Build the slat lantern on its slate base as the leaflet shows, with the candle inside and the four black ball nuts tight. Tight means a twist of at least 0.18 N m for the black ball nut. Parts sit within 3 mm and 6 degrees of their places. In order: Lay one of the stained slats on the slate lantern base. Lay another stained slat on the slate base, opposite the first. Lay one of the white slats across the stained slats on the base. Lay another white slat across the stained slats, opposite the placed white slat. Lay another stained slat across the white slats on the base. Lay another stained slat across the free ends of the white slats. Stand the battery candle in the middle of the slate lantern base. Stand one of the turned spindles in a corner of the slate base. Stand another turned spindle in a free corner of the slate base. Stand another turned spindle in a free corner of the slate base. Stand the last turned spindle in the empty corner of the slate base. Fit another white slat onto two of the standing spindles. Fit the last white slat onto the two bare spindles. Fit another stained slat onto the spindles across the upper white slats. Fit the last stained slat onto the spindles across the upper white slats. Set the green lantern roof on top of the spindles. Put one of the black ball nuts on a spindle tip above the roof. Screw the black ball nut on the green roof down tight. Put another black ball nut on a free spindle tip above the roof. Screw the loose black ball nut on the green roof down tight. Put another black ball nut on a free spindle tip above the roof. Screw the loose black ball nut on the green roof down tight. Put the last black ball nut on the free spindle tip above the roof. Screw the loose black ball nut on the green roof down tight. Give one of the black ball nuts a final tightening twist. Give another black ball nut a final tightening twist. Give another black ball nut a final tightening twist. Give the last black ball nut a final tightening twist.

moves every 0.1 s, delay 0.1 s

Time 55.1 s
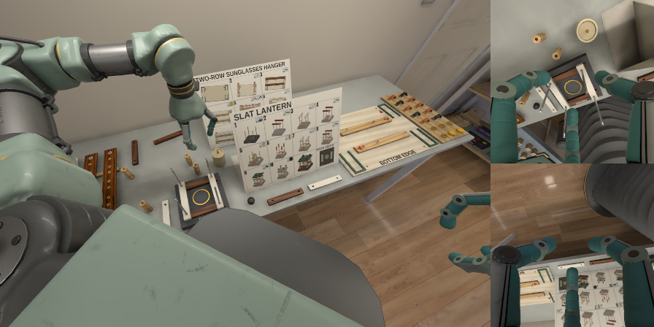C554 R590575263500600500406500535048t500468647i528516647m472516647e642534219 L459602350500600500584500554065t500541646i535480646m465480646e394543324 E524554

L448540548500451500500
L449540549500451501500
L449540549501452501500
L449540548501452501500
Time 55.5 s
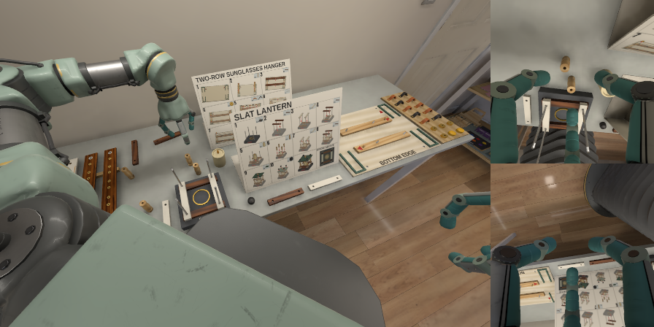C554 R590575263500600500406500535048t500468647i528516647m472516647e642534219 L441617367500600499540501592065t500541646i535480646m465480646e390549320 E524554

L448540548501452500500
L449540548501452500500
L451539547501453501500
L455536544501456501500e527517521
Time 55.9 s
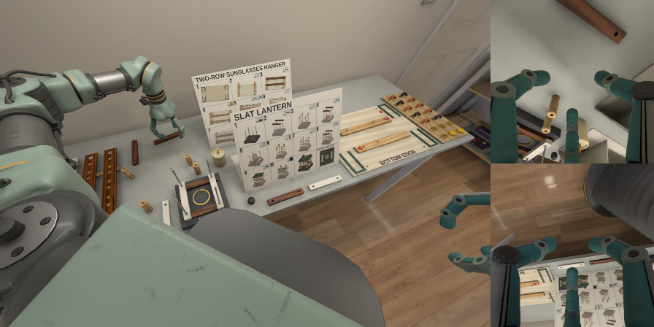C554 R590575263500600500406500535048t500468647i528516647m472516647e642534219 L423631384500600499483501599065t500541646i535480646m465480646e393555323 E524554

L464529535501464501500
L474520526502473500500
L486511514502485500500
hold
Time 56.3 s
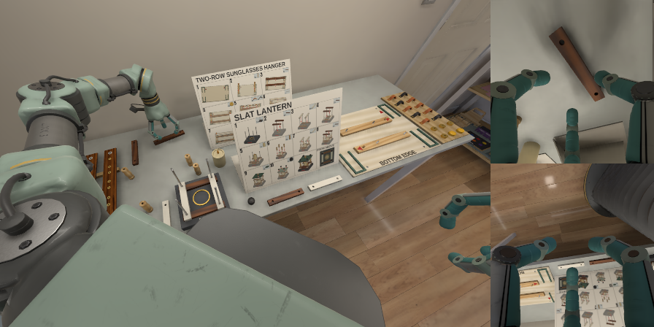C554 R590575263500600500406500535048t500468647i528516647m472516647e642534219 L412641394501600499449501586065t500541646i535480646m465480646e400560328 E524554

hold
hold
hold
hold
hold
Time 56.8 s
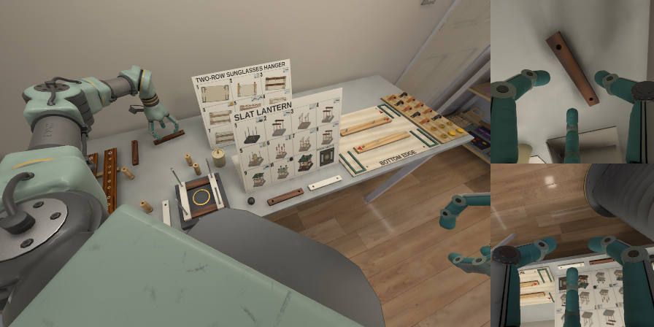C554 R590575263500600500406500535048t500468647i528516647m472516647e642534219 L412641395500600500448500585065t500541646i535480646m465480646e401560328 E524554

L501498499
L502497499
hold
L502498499
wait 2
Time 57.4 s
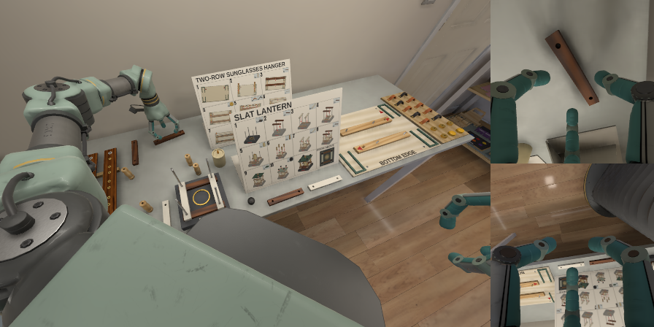C554 R590575263500600500406500535048t500468647i528516647m472516647e642534219 L412641395500600500448500585065t500541646i535480646m465480646e401560328 E524554

L500498499
L500503499t500496500i496502500m503502500
L500511499500499500500
L500519498t500496500m504502500
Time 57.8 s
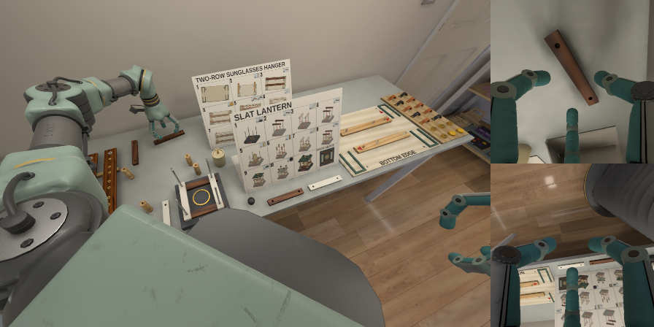C554 R590575263500600500406500535048t500468647i528516647m472516647e642534219 L412642395500600500448500585061t500538646i533481646m466481646e401561329 E524554

L500522498t500496500i496502500m503502500
L500519499500500501500t500496500i496502500m503502500
L500514499t500496500i496502500m503502500
L500509499t500496500i496502500m503502500
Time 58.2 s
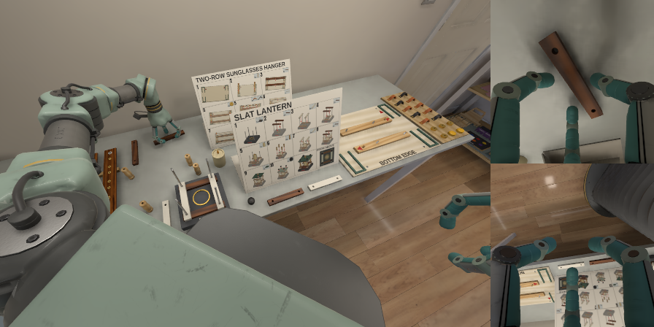C554 R590575263500600500406500535048t500468647i528516647m472516647e642534219 L412650395500600500447500585052t500533646i529483646m470483646e404565330 E524554

Lt500496500i496502500m503502500
Lt500496500i496502500m503501500
Lt500496500i497502500m503501500
Lt500496500i497502500m503501500
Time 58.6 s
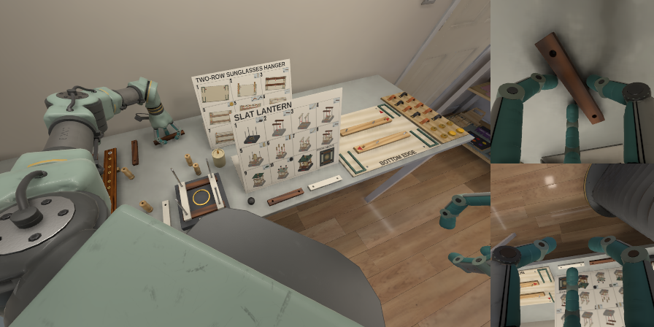C554 R590575263500600500406500535048t500468647i528516647m472516647e642534219 L412651395500600500447500585043t500529646i524485646m473485646e405566330 E524554

Lt500496500i497502500m503502500
Lt500496500i497502500m503502500
Lt500496500i497502500m503502500
Lt500496500i497502500m503502500
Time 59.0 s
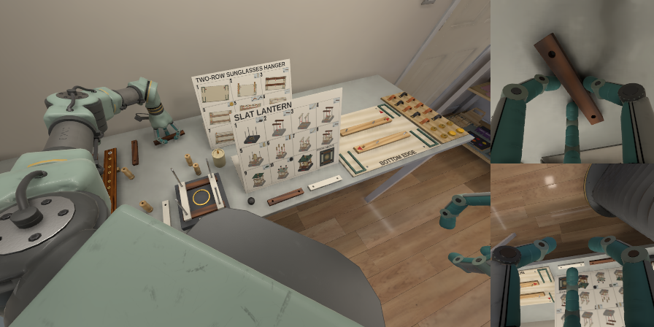C554 R590575263500600500406500535048t500468647i528516647m472516647e642534219 L412651395500600500447500585035t500524646i521487646m477486646e405566330 E524554

L501498498t500498500i496502500
Lt500501500i501500500m503502501
hold
L500491499500500499500m504502500
L500479499m505503500
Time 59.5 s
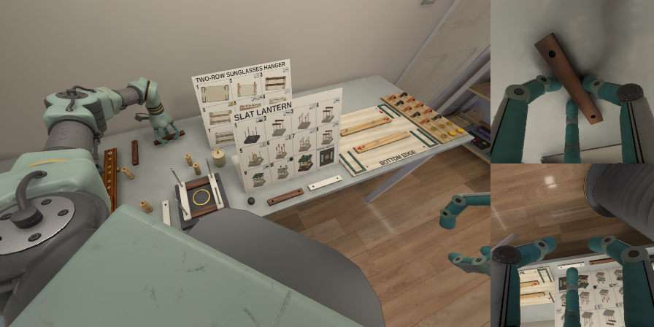C554 R590575263500600500406500535048t500468647i528516647m472516647e642534219 L412651395500600500447500585033t500525647i521488646m479488647e404566330 E524554

L500464499m505503500
L500453498m504503500
L500452498t500497499i498502499m502502499
L500459498t500493498i493504498m505503497
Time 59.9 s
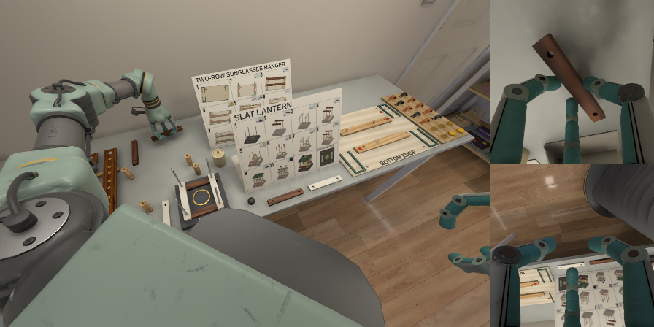C554 R590575263500600500406500535048t500468647i528516647m472516647e642534219 L412642395500600500447500585031t500525647i522487647m483490647e401561328 E524554

L501473499i493504497
L501486499t500493498i494504498m505504497
Lt500493498i498504499m503505498
Li500503500m502506499
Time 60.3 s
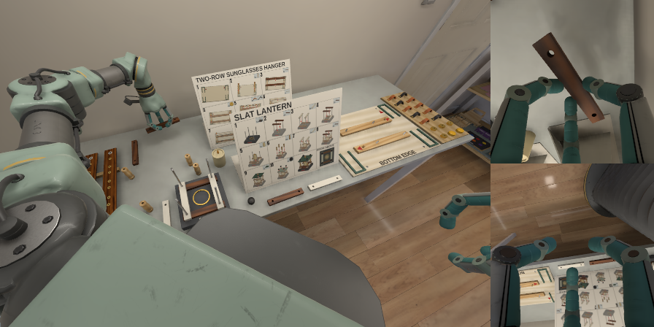C554 R590575263500600500406500535048t500468647i528516647m472516647e642534219 L412631395500600500447500585024t500523647i516489645m487490645e399556328 E524554

Lt500494498i501503500m501506499
hold
hold
B499501501
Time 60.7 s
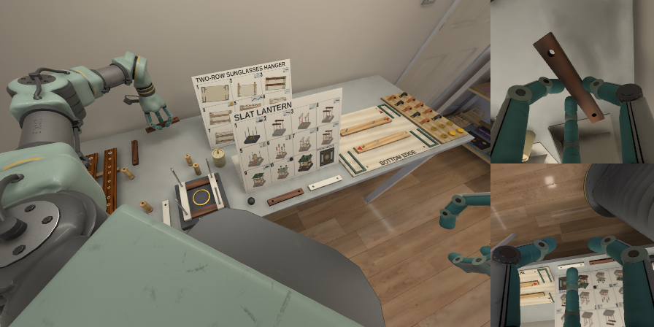C554 R590575263500600500406500535048t500468647i528516647m472516647e642534219 L412631395500600500447501585024t500524647i516489645m487490646e399556328 E524554

Li501504500m500506499 B495507511
L500498498 B486516527
B479524541
B478526543
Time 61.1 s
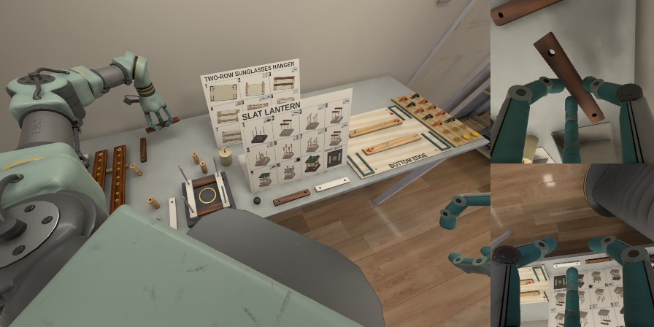C554 R589576262499600500407499535048t500468647i528516647m472516647e639534218 L411630395499600500447500585024t500524647i516490645m486491646e395555326 E524554

B483520533
B491511518
B492510516
B488518528
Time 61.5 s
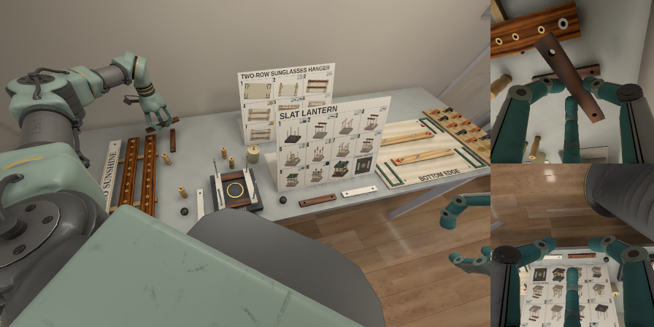C554 R591575263500600500406500535048t500468647i528516647m472516647e644534218 L414631396501600500447501585024t500524647i516490645m486491646e401556328 E524554

B482526540
B481528541
B486521530
B494510514
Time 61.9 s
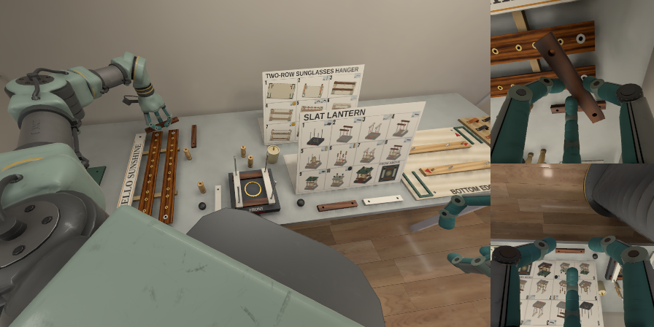C554 R589574263501600500406501535048t500468647i528516647m472516647e644533219 L412631395501600500447501585024t500524647i516490645m486491646e400556327 E524554

hold
hold
hold
hold
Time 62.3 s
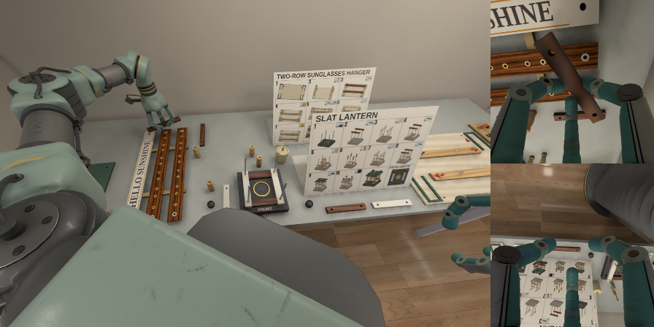C554 R590576263499600500407499536048t500468647i528516647m472516647e640534218 L413630395500600500448500585024t500524647i516490645m486491646e397555328 E524554

hold
hold
hold
hold
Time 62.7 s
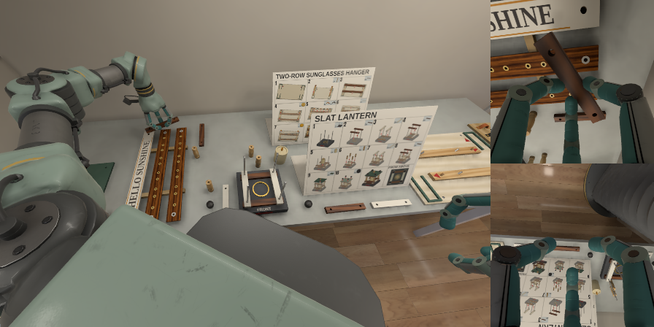C554 R590575263501600500406500535048t500468647i528516647m472516647e643534219 L413631395501600500447501585024t500524647i516490645m486491646e400556327 E524554

hold
hold
hold
L511491491500502500500
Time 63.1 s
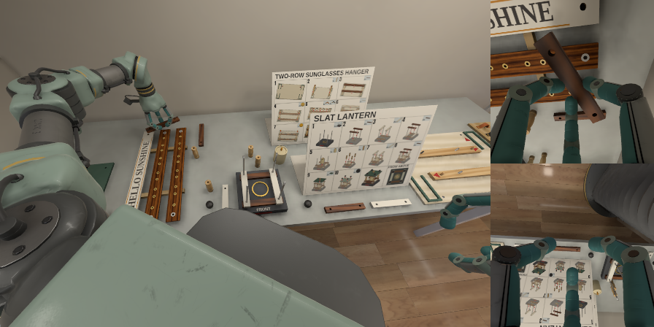C554 R590575263500600500406500535048t500468647i528516647m472516647e641534219 L412631395500600500447500585024t500524647i516490645m486491646e398556328 E524554

L526483482500503500500
L545476471501506500500
L557475464501507500500
L564475459500508500500
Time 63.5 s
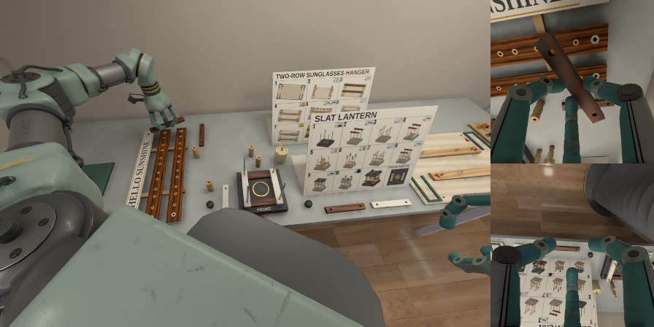C554 R590575263500600500406500535048t500468647i528516647m472516647e642534219 L425624387500600501452500588024t500524647i516490645m486491646e395552324 E524554

L566477458499508500500
L566478458499508500500
L566479458499508500500
L566479458500508499500
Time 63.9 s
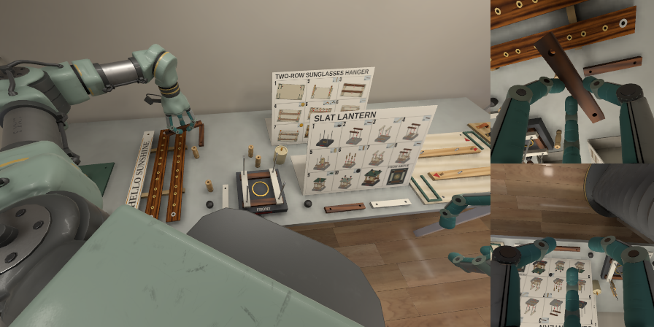C554 R590575263500600500406500535048t500468647i528516647m472516647e642534219 L448617373500600500461500592024t500524647i516490645m486491646e396550326 E524554

L566479458500508499500
Re500500501 L566479458500508500500e532491522
L566478458499509500500
L566479458499509500500
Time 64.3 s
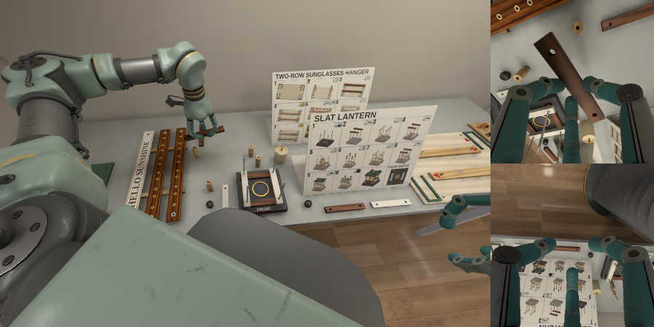C554 R590575263500600500406500535048t500468647i528516647m472516647e642534219 L471610359500600501470499595024t500524647i516490645m486491646e406548333 E524554

L566480458499508500500
L566481458500508499500
L566482458500508499500
L564486459499509499500
